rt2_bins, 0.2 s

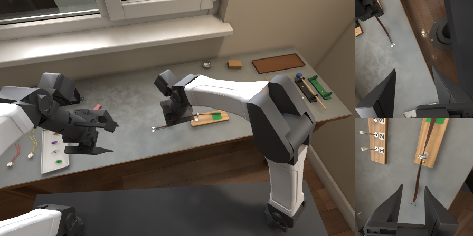R 437 -58 101, 31 10 -94, -91 -25 -33, 45. L 284 174 210, 15 -30 -94, -97 14 -20, 75. Camera 23 -4 712, 54 -3 -84, -5 -100 0

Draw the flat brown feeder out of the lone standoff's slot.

0 130 130 117 128 128 128 102 128 128 128 128 128 128 0
